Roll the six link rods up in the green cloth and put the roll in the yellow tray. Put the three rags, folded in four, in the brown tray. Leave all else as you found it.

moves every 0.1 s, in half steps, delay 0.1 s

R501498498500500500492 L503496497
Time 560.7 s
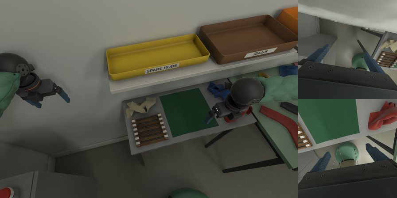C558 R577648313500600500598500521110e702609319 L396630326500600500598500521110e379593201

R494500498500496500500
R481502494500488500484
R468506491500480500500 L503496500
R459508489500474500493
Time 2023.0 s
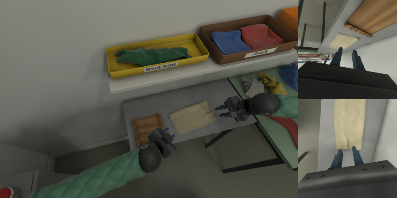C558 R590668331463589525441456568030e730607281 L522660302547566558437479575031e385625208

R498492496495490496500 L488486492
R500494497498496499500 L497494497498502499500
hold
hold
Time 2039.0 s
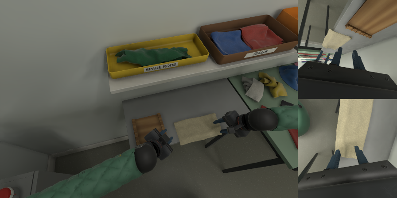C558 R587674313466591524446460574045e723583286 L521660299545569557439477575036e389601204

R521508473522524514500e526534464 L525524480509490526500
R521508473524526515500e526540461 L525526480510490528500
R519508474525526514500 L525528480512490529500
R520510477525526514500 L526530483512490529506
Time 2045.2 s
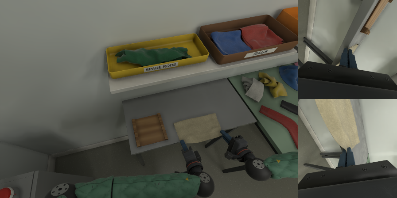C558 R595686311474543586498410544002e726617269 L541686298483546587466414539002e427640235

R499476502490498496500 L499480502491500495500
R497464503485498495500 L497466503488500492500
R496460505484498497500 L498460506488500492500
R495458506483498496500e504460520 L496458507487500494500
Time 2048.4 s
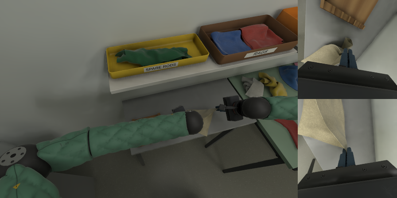C558 R589668336479587545483451586002e721591287 L535668325496587550457454578002e420596256

R505524470506500500500e501514496 L506526471504500501500
R502522473507502501500 L505522473507500501500
R501518477507502501500 L504518477507500501500
R502512486504500501500 L499510486
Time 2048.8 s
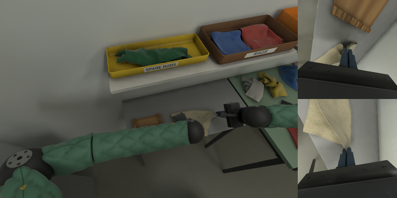C558 R591673331479585548484449584002e722594285 L536673319496585552457451576002e420601255

L500502494
hold
L500498497
hold
hold
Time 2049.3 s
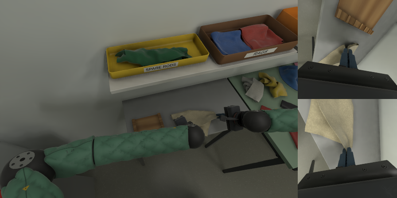C558 R591675329479584549484447583002e723595284 L537675318496584554458450575002e421602255

R498486496 L498488496498498499500
R498472496497500500500 L500472494497496495500
R498454496493500502500 L500454494497494492500
R498444496490500502500 L501444493496492489500
R500438494492500501500 L501438493495490488500
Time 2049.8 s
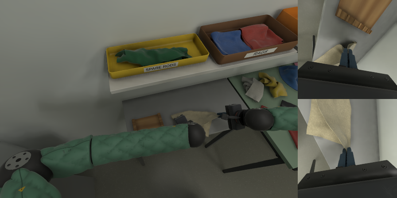C558 R591669329478586547485450585002e724591283 L537669317497585552453453575002e419599254

R498436496492498501500e505464507 L502436491492490488500
R498434496490498502500 L502434491492492488500
R498436496490500502500 L501436490492494491500
R500438494492500501500 L501440490494498492500
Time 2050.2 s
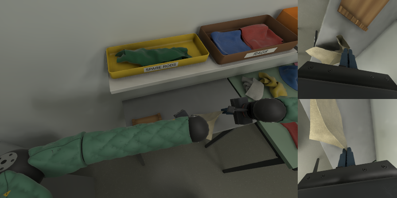C558 R591656328476588541485455588002e726584283 L537656315502588547445461574002e416594253

R498438493492498501500 L501438490492500493500
R498436493492498501500 L501438490492500493500
R498438490490498499500 L501436490491500495500
R499436489489498501500e500468506 L502436489491502495500
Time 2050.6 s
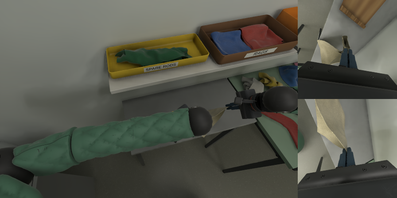C558 R591644328476590536484460590002e727579283 L538644314505590543443468575002e414587253

R500434487489498501500 L502434489491502495500
R500436487490498499500 L502438489491502495500
R499438486490498499500 L501436490491502495500
R498444487492498501500 L501444490491502495500
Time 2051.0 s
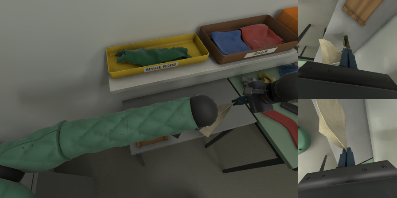C558 R591631325475593529483467593002e728572283 L538631312509592537443474578002e413581254

R499448489492500501500 L501448490494502495500
R501458490493500499500 L501460490495502496500
R499462492494498500500 L501464493496502499500
R498476493 L500476494496500499500
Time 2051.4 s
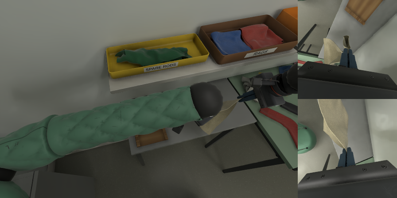C558 R592621324475594523482472594002e728569283 L539621310512594533443479580002e413576254

R498488496497500500500
hold
hold
hold
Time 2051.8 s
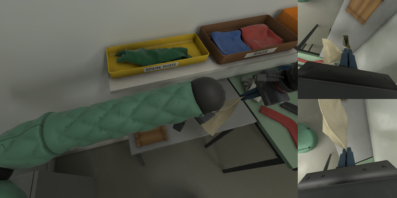C558 R591619323474594522482473595002e728569283 L539619310512594531443481580002e413576254

L500496497
hold
hold
hold
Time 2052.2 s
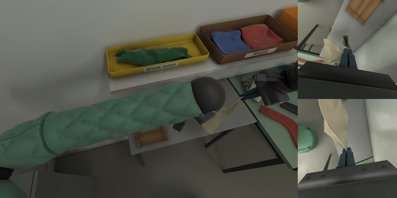C558 R591619323474594522482473595002e728569283 L539619310512594531443481580002e413575254

hold
hold
hold
hold
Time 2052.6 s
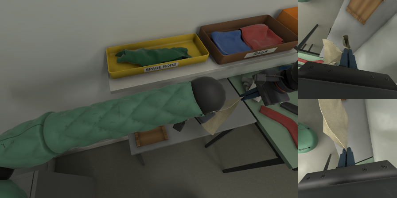C558 R591619323474594522482473595002e728569283 L539619310512594531443481580002e413575254

hold
R498500499 L497500497
R499510502503500500500 L497512500503500500500
R498524506506500500500e492510506 L498524506504500501500
